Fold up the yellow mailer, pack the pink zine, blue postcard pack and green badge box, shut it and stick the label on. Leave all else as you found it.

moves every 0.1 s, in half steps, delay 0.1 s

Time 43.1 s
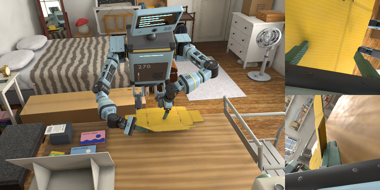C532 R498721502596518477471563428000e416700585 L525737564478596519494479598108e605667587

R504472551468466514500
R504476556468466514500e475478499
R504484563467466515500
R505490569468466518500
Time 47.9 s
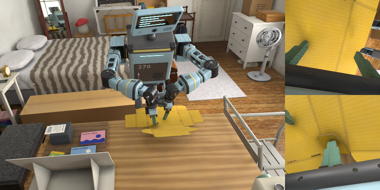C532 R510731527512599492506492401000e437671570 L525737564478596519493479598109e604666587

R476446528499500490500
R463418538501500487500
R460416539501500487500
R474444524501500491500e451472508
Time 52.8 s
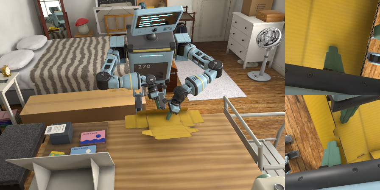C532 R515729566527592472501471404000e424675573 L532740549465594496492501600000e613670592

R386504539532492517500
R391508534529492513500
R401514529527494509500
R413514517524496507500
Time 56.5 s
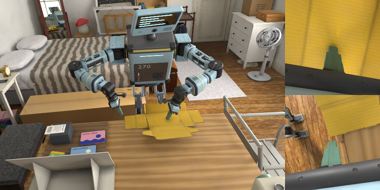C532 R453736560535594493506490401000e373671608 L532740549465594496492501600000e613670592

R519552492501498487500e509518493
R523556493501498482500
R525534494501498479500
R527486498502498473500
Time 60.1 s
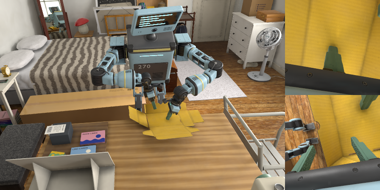C532 R511728573526597502511500401085e419669573 L532740549465594496492501600000e613669593

R504530463e508508498
R505522454
R504522451500500500500
R504528463
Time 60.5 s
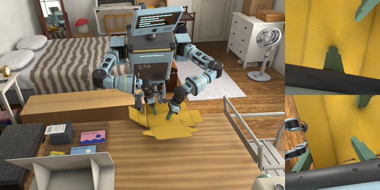C532 R511735567526597503512500401086e421672573 L532740549465594496492501600000e613670592

R501530482
R500530493
R499530497 L497512505
R501526498 L498470503503498499500e501478498
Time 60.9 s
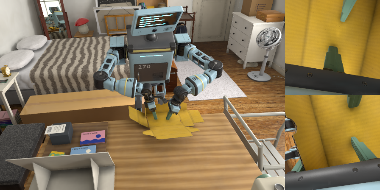C532 R512740562526597502512499401084e422675573 L532740549466594496492501600000e613670592

L499424502503496499500e507454500
R498524499 L510394503501496498500e519440507
L525406524503496495500e530444516
L544442555502498492500
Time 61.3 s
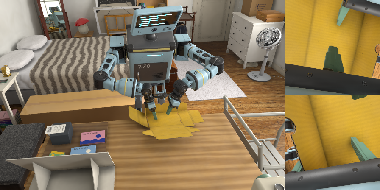C532 R512740562526596500511497401084e422675573 L532726551467594496490501599000e615662593

L560478583503500488500
L569494595503500488500
L569502595503500488500
L571512592504500486500e553494563
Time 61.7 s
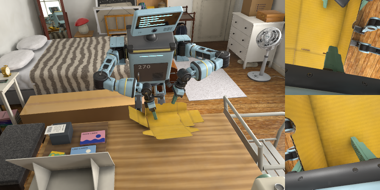C532 R512740562526596500511497401084e422675573 L546718570475597496488501599000e630655606

L570530582503500488500e547498561
L557564553502500492500
L540590522
L522562502
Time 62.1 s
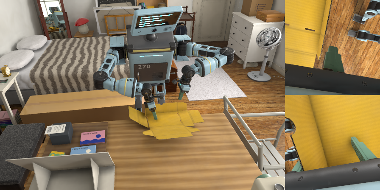C532 R512740562527596499511496401085e422675573 L558725584482598497488500599000e637657615

L508524498
hold
hold
hold
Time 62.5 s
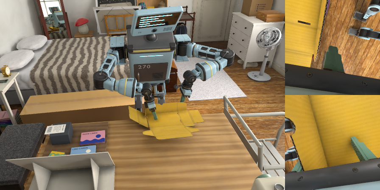C532 R512740562526596499511496401084e422675573 L560733585482598498488500599000e638660617

hold
L500502496
L500504493
hold
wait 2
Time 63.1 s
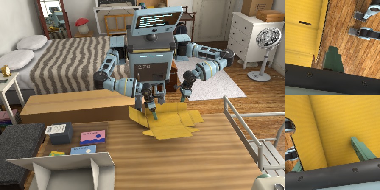C532 R512740562526596499511496401084e422675573 L560733584482598498488500599000e638661616

L514494473
L524488449
L519486434
L504488432
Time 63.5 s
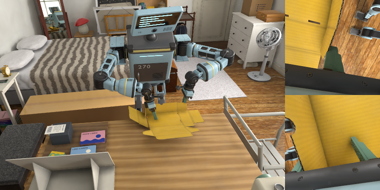C532 R512740562526596499511496401085e422675573 L564731576482598498488500599000e638660616

L485490435e472488462
L470490442498500499500
L455492454
L444496469
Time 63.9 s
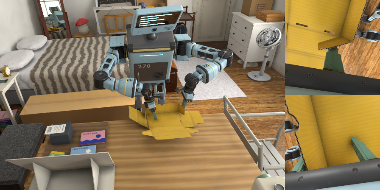C532 R512740562527596499511496401085e422675574 L558729564483598498488500599000e631658606

L440498487500500500500
L436502506
L442506523e469498470
L454510530
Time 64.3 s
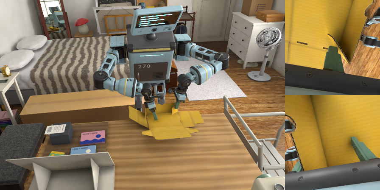C532 R512740562527596499511496401085e422675573 L545729565483598498488500599000e622658598

L479506511
L504492486
L519456488501500505500
L525424497498500511500
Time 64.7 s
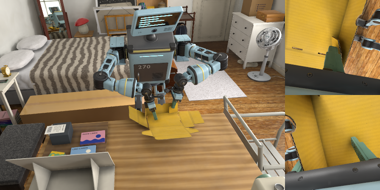C532 R512740562527596499511496401085e422675573 L543728566482598498488500599000e621658597

L546438474494498517500
L567476440493498524500e550504553
L579502419493498526500
L579510415492498525500
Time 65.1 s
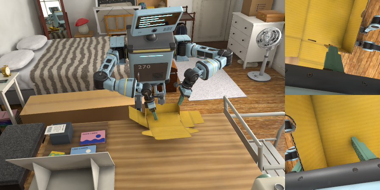C532 R512740562527596499511496401085e422675573 L556717556466594493487503599000e633657609

L579514415492496525500
L578516414492496525500
L573524418492498525500
L564534424493498524500e491534495
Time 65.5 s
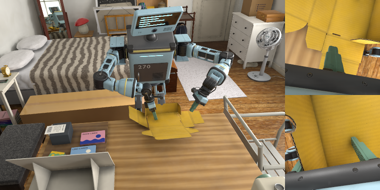C532 R512740562527596499511496401085e422675573 L571720541451586488485505599000e636662613

L548550436493498524500e483540485
L533566445494498522500e476550481
L524580456497500521500e470560477
L516574463498500520500e465556477
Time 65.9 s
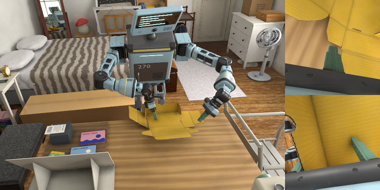C532 R512740562527596499511496401085e422675573 L580731528437576484483506598000e633671611

L508548479497500512500
L501518491
hold
hold
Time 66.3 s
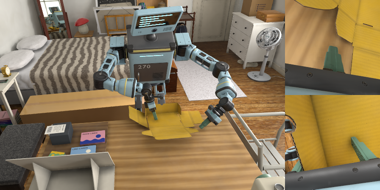C532 R512740562527596499511496401085e422675573 L582739525431570483483507598000e628679608

L501502498
hold
hold
L501502498
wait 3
L476500490500502500500
